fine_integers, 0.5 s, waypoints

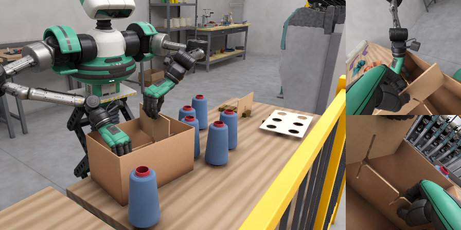R 450 -208 90, 7 4 -100, 99 13 8, 0, tips 16 40 124, 21 55 125, 4 53 125, -12 51 122, -27 52 109. L 455 -76 230, -5 -4 -100, 28 96 -5, 0, tips 15 -39 124, 21 -53 125, 4 -52 125, -13 -50 121, -27 -51 109. Base. Camera 1183 -674 597, -67 64 -37, 69 72 0
44980,-20769,8981,20495,23406,1212,0,1570,3996,12366,2078,5500,12520,433,5327,12499,-1232,5130,12193,-2720,5195,10940,45485,-7600,23000,-4456,-30636,744,0,1523,-3858,12396,2057,-5331,12462,425,-5228,12459,-1254,-5021,12115,-2712,-5101,10942,0,0,0

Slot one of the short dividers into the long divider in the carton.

44991,-20775,8745,20496,23406,1214,0,1627,5394,11844,1992,4607,12127,377,5059,12353,-1285,4977,12089,-2706,5187,10937,45439,-7591,19560,-2772,-30936,727,0,1551,-5268,11892,2002,-4343,12032,437,-5009,12354,-1222,-4797,11990,-2704,-5099,10942,1,-13,-2
